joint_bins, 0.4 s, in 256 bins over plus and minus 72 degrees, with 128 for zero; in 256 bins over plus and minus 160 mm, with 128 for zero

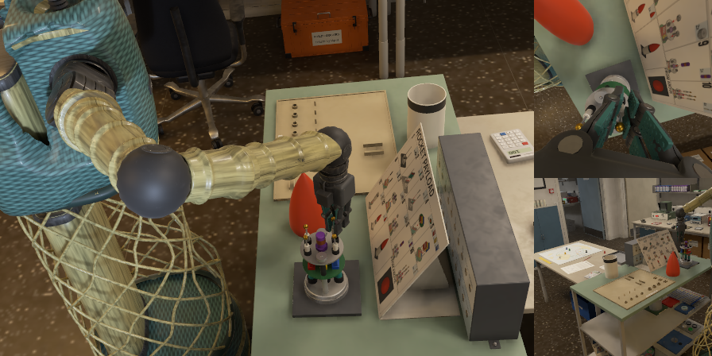R joints 134 65 26 120 -86 -62 1, 592 -420 222, 0 -1 -100, 68 -73 0, 10. Torso joints 796. Base. Camera 419 -1478 1349, 2 74 -67, 98 -14 -13

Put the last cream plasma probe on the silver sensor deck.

127 128 128 128 127 129 128 0 128 128 128 128
